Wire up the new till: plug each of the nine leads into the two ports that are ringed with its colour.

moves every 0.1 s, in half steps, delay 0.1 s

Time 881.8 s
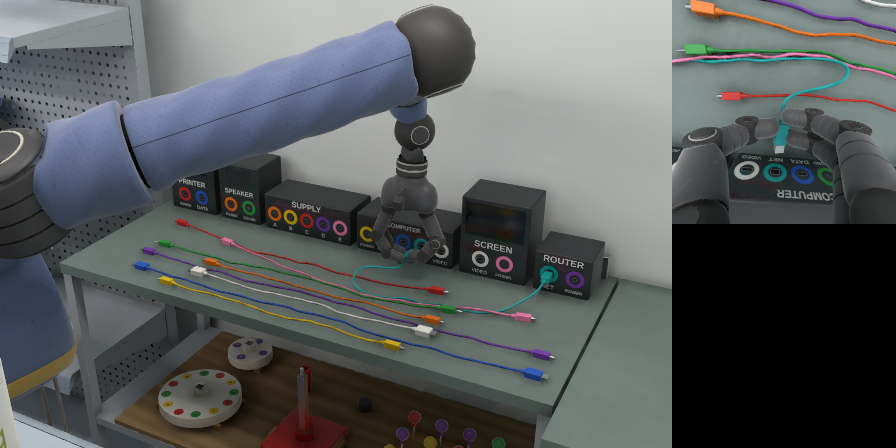C525 R529697621494600493409497542004t500482660i515506661m485513663e527567526

R486510510506500495500
R478524521511500491500
R479530520511500491500t500521487i500482489m500481488
R486530512507500493500
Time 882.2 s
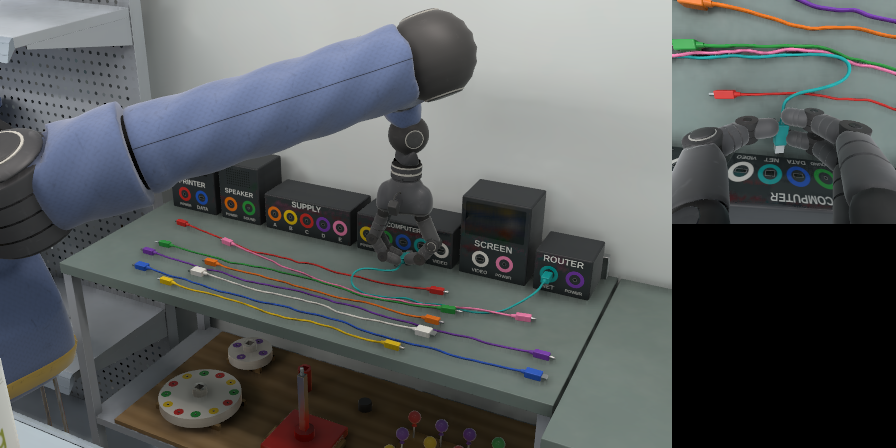C525 R527700622497600496409499541004t500482660i515506661m485513663e528569525

R491528506t500520488i500483490
R494524501
R498512499
R498502499
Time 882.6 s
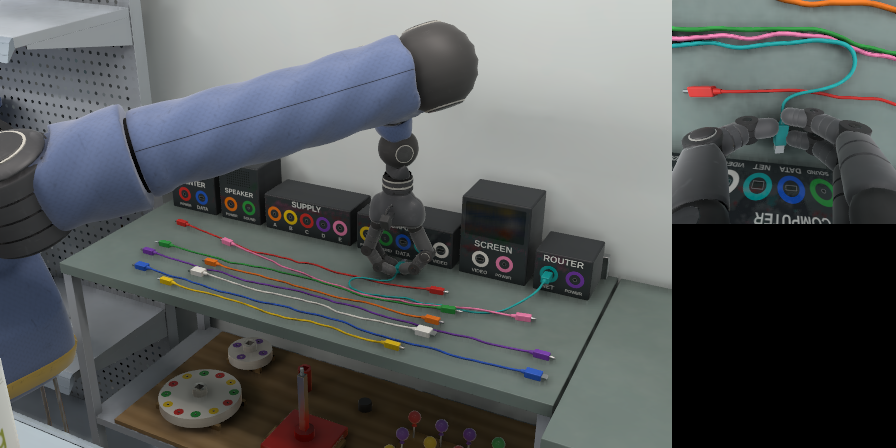C525 R526706624500600499409500541004t500482660i515506661m485513663e529573526

Rt500521487i500482489
hold
Rt500522486i500482488m500480488
Rt500515490i500490492m500487491
Rt500502497i500506497m500500496
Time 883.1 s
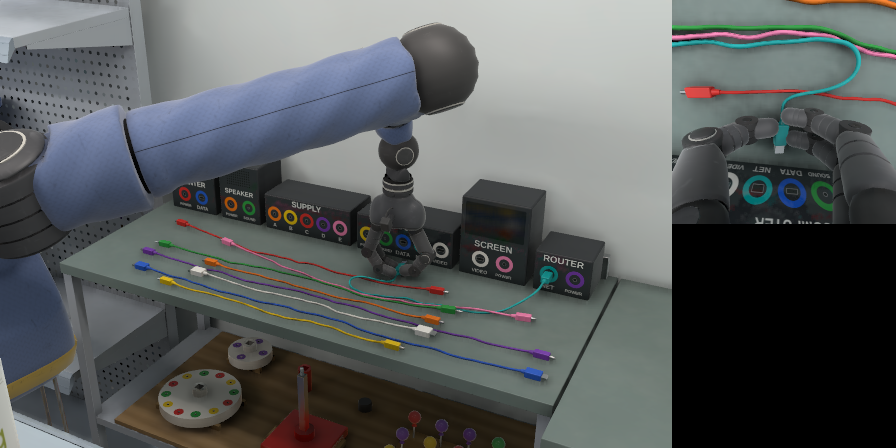C525 R526707624500600499409500541004t500482660i515506661m485513663e529573526

Rt500493500i500516498m500509497
Rt500491501i500518500m500510498
Rt500492500i500515501m500510499
Rt500497499i500506500m500504500
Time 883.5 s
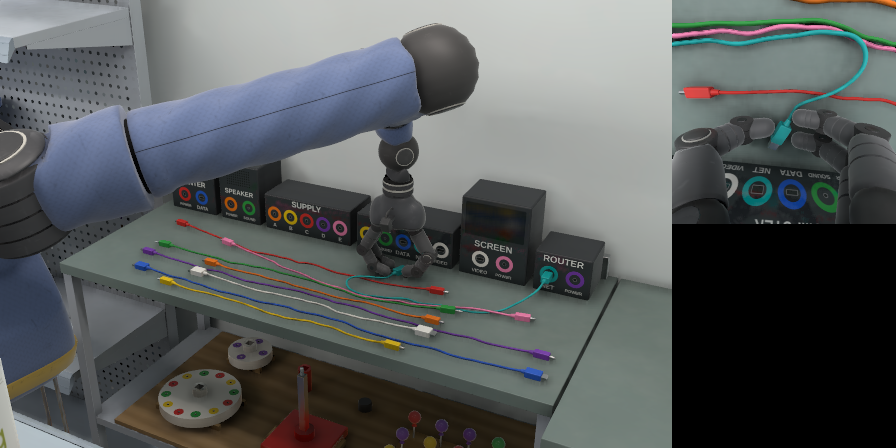C525 R526707624500600499409500541023t500476660i515521660m485522660e529573526

Rt500500499i500501500
Ri500499500
hold
hold
